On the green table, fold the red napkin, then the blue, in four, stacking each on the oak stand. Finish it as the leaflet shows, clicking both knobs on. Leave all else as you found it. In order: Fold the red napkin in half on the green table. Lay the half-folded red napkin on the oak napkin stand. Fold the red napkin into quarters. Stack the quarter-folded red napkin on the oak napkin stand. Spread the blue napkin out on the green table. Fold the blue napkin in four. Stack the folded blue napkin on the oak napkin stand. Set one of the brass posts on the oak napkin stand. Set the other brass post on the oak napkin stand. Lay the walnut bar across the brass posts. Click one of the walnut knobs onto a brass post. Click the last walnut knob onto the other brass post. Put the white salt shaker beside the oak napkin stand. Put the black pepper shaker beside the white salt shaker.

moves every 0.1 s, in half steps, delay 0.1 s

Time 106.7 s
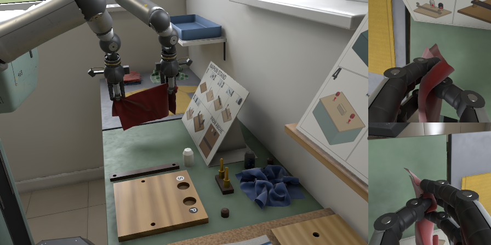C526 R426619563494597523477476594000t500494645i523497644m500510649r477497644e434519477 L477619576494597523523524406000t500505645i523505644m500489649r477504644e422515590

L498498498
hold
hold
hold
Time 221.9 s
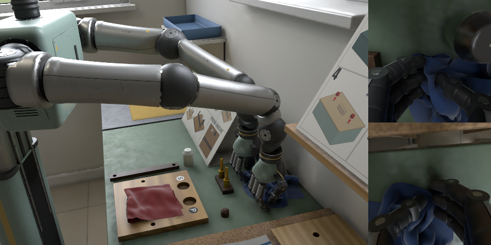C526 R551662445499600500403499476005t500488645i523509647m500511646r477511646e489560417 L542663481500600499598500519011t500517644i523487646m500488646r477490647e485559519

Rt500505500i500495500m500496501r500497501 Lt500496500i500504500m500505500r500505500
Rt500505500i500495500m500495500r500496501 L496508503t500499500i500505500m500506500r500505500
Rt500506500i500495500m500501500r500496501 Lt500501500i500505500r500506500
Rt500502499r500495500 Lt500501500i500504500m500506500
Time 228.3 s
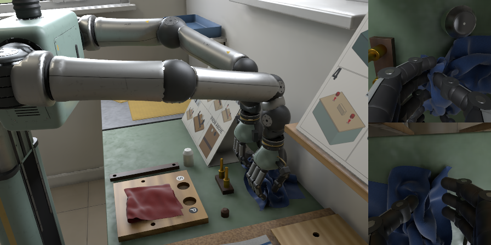C526 R552656449496600498404495473031t500476644i523523646m500524646r477523646e488560426 L542649479500600500598500519000t500513644i523500645m500495647r477504644e486550520

Rr500501500
hold
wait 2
R490498497r500499500
hold
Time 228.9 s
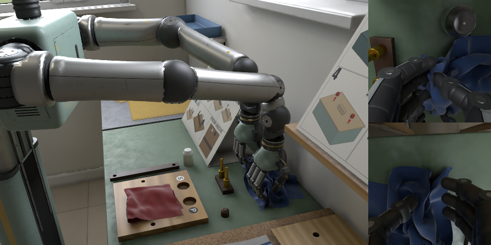C526 R552656449496600498404496473031t500475644i523523646m500524647r477524647e488560427 L543649479500600500598500519000t500513644i523500645m500495647r477504644e486550520

hold
hold
R494498499
R494510499
R494526499
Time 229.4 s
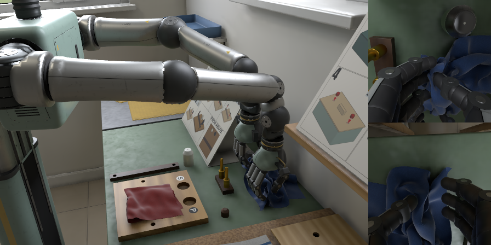C526 R551656449496600498404496473031t500475644i523523646m500524647r477523646e488560425 L542649479500600500598500519000t500513644i523500645m500495647r477504644e486550520

R492530499500500502500
R492522501
R494510501e488522528
R492506499e492518519
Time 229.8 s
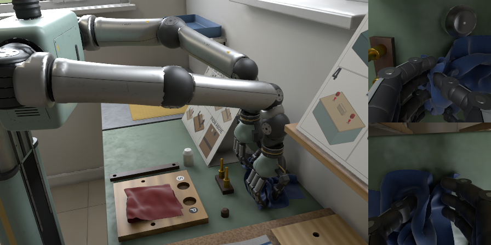C526 R551662449495600499404495473031t500475644i523523646m500524647r477523646e487565431 L543649479500600500598500519000t500513644i523500645m500495647r477504644e486550519

R492506497t500500501
hold
R490504497
Rt500498501 L498500500
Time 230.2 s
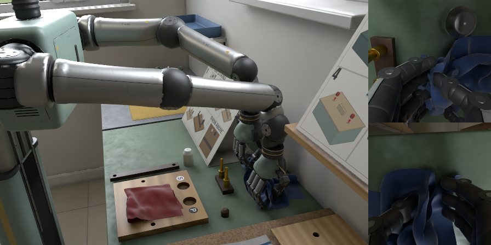C526 R552662449496600499404495473030t500476644i523523646m500524647r477523646e486567434 L542649479500600500598500519000t500513644i523500645m500495647r477504644e486550520

hold
Rt500497502
Rt500500501i500498500m500498500r500498500
Rt500503501i500496500m500495500r500495500e501500492
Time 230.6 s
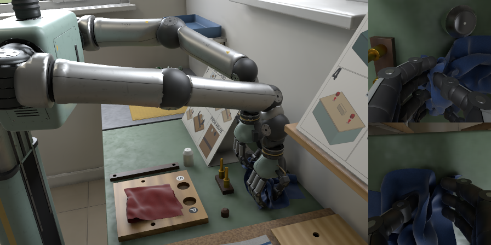C526 R552662449496600499404496473029t500477644i523523646m500524647r477523646e486567434 L542649479500600500598500519000t500513644i523500645m500495647r477504644e485550519

R490506497t500504500e507484477
Ri500496500m500495500r500495500e509474473
Rt500504500i500496500m500495500r500495500e508470481
R481504509500496502500i500496500m500495500r500495500e507472491
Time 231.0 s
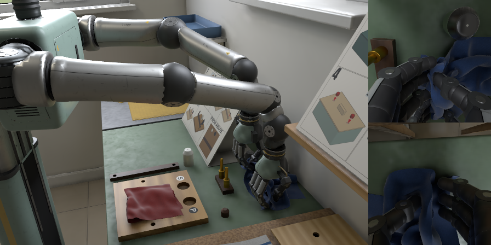C526 R553662448496600499403496474020t500481644i523519646m500518647r477518647e488563429 L542650479499600501598501518000t500513644i523500645m500495647r477504644e486551520

Rt500503500i500496500m500495500r500495500e504472499
Rt500503501i500496500m500495500r500495500e503474508
R487506508t500503501i500496500m500495500r500495500
Rt500503501i500496500m500495500r500495500
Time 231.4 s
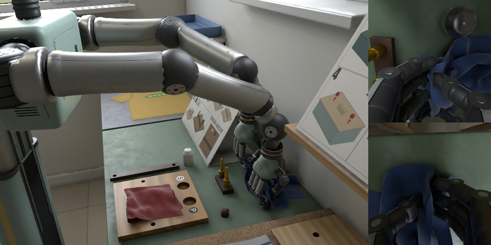C526 R551662449496600499404495473010t500485644i523514646m500512646r477512647e489554426 L542649479500600500598500519000t500513644i523500645m500495647r477504644e486550520

R494508499t500504500i500496500m500495500r500495500
R494510499t500504500i500496500m500495500r500495500
Ri500496500m500495500r500495500
R494508499t500499501i500496501m500499500r500495500
